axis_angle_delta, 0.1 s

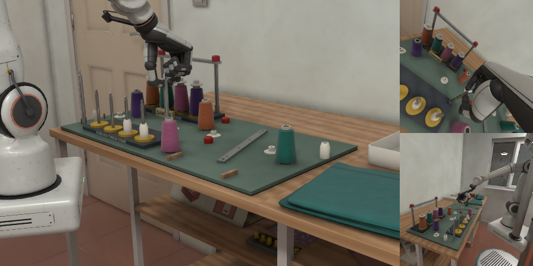R 425 317 169, 0 -2 -100, 79 61 -1, 4, tips 24 48 155, 25 86 156, 9 62 105, -14 57 94, -31 55 84. Base. Camera 281 -1173 466, 15 95 -28, 99 -17 -3

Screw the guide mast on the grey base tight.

position: 0.1 0.1 0.0; rotation: 0.05 0.00 1.00 9.5; gripper: 0.4; thumb: 0.0 0.0 0.0; index: 0.0 0.0 0.0; middle: 0.0 0.0 0.0; ring: 0.0 0.0 0.0; little: 0.0 0.0 0.0
base: 0.0 0.0 0.0
